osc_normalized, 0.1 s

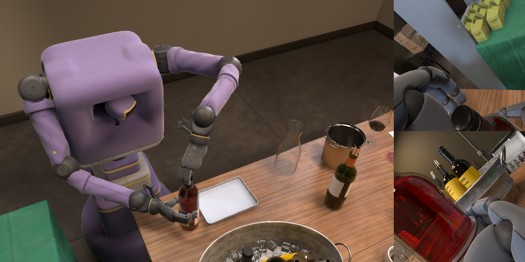R 590 136 866, 11 99 -1, 99 -11 1, 63, tips 17 2 105, 26 81 106, 7 81 106. L 593 132 1049, -1 0 -100, -72 70 1, 44, tips 17 -10 105, 26 -70 106, 7 -70 106. Camera 1294 -177 1948, -66 32 -68, 43 90 0

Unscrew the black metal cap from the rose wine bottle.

[0.000, 0.000, 0.000, 0.000, 0.000, 0.000, -0.18, 0.000, 0.000, 0.000, 0.000, 0.000, 0.000, 0.000, 0.000, 0.000, 0.000, 0.000, 0.000, 0.000, 0.000, 0.000, 0.17, 0.000, 0.000, 0.000, 0.000, 0.000, 0.000, 0.000, 0.000, 0.000]
